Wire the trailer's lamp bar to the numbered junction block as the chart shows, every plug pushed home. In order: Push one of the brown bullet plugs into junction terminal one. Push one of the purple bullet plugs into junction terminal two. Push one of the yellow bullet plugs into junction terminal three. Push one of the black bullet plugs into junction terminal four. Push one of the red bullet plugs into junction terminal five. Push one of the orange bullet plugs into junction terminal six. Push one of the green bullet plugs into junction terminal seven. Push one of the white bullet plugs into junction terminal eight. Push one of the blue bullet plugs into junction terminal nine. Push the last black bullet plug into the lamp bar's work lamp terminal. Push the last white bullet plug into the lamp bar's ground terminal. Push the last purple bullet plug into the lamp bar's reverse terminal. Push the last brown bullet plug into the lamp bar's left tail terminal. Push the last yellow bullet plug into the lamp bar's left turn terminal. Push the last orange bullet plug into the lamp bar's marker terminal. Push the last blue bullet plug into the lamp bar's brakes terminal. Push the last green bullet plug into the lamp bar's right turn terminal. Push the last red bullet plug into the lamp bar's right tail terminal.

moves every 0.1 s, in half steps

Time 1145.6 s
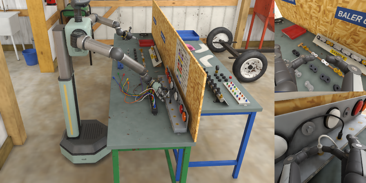C529 R563747681578539451447500415007t500487631i523578645m500511633r477578645e462661681 L497705913570547554562500421025t500523629i523398629m500480631r477397629e386650923

R496514499
hold
R496514499
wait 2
R496516499
R496518499
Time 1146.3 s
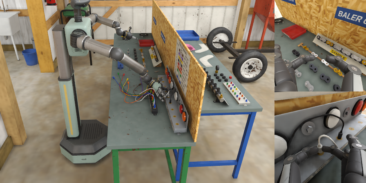C529 R563747681578540451447501415007t500487631i523578645m500511633r477578645e462661681 L497705913570547554562500421025t500523629i523398629m500480631r477397629e386650923

R496520499
R496522499
R494522499
R494524499
hold
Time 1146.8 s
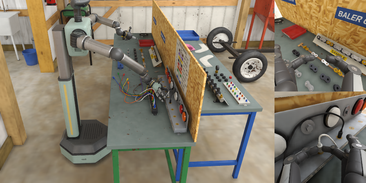C529 R563748681577540451446500416007t500487631i523578645m500511633r477578645e462662682 L497705914570547554562500421025t500523629i523398629m500480631r477397629e386650923

hold
hold
hold
hold
R497510497
